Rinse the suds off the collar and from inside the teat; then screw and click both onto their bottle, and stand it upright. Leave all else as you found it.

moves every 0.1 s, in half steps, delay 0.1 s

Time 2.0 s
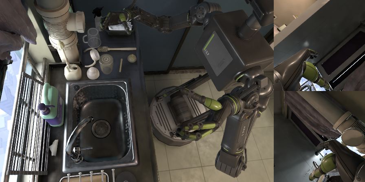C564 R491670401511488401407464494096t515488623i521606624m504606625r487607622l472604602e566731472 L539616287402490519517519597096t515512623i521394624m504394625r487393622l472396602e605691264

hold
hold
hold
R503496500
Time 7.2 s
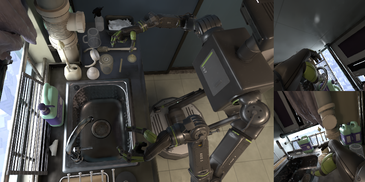C564 R499710407473549417404477518077t515501624i524593626m506593625r490540566l479539560e599721470 L502660276409523535531484594047t515485624i524423625m506423625r490460566l478461560e584705247

R545578554538526477500 L453592523516500473500t501486498i499508499m500507499r500500499l500500499e486522529
R546574555540526473500 L455592521516500473500t499504501i500497501m501498501r500500501l500500501e487520528
R544568552540524473500 L456592517514498471500i500497500e486518529
R536558543533520476500 L457596514513496472500e485520532
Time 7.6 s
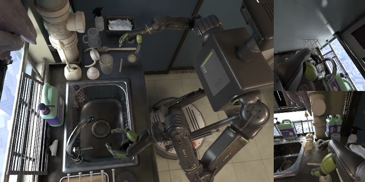C564 R510730421471578444407489534077t515501624i524593626m506593625r490540566l479539560e614720468 L491683282416539538525465590039t515479624i523425626m506425625r490460566l479461560e580711255

R528546531525516480500 L458598513514494474500m500498500e487520530
R519536518516510488500 L460598509514494474500e490520531
R511526509510504494500 L461598505513494475500e491518529
R505514503 L464600502514492477500e493518528
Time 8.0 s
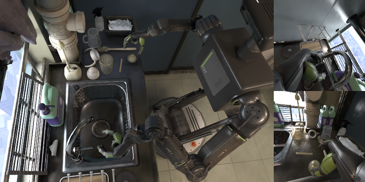C564 R514738427474587457409493541077t515501624i524593626m506593625r490540566l479539560e616720468 L483702284423549540515453587043t515482625i523424625m507424625r490460566l479461560e578714260

L467600500513490478500e493516528
L470600497513490478500e491514529
L471600494513490478500e490510528
L472600493512490481500
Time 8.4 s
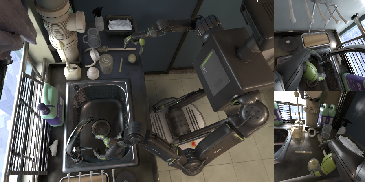C564 R514740427475587458409493540077t515501624i524593626m506593625r490540566l479539560e617720467 L476724284429558540500443583043t515482625i523424625m507424625r490460566l479461560e576717267

L473592494511492482500
L479576497508492485500
L482556500506494489500
L486536505505496493500
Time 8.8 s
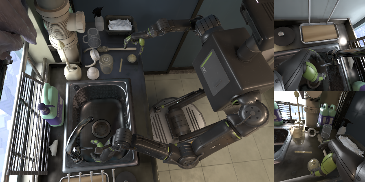C564 R514740427475587458409493540077t515501624i524593626m506593625r490540566l479539560e617720468 L470743283434563541488438578043t515482625i523424625m507424625r490460566l479461560e573718273

R501498499 L488520508
L494506505
hold
L501496499500500500500
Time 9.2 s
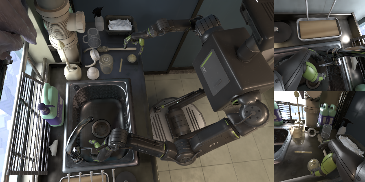C564 R514740427475587458409493540077t515501624i524593626m506593625r490540566l479539560e617721467 L468748285435564541486437577043t515482625i523424625m507424625r490460566l479461560e570718276

hold
hold
hold
R503496497 L503496497
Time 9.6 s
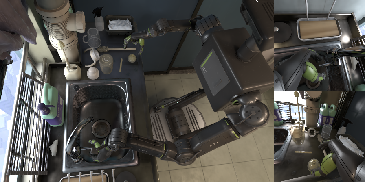C564 R514740427475587458409493540077t515501624i524593626m506593625r490540566l479539560e617721467 L468748285435564541486437577043t515482625i523424625m507424625r490460566l479461560e570717276

hold
R503496497
hold
hold
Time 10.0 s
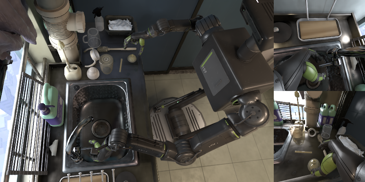C564 R514739427475587458409493540077t515501624i524593626m506593625r490540566l479539560e617721467 L468747284435564541486437577043t515482625i523424625m507424625r490460566l479461560e570717276

R503502497504512496500t500505500i500497500m500495500 L498500507
R505508493509522489500 L495502518
R502512490512528487500i500497500m500495500 L492504524
R501510489514528485500i500497500e437496519 L489504521
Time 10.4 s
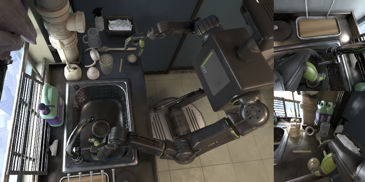C564 R514741426476591466415496552069t515505624i524590626m506589625r490540566l479539560e611725465 L467748288435564541486437577043t515482625i523424625m507424625r490460566l479461560e569717278

R499506487509522489500t500505500i500499500e421430573 L491504514
R502504490506514492500t500513500i500496500m500494499r500500498l500500498e409368605 L494500508
R507508496506510492500t500499500i500499500m501500500r499500500l501500500e410362585 L497500505
R509508498505512493500t500496500e434420540 L495498507
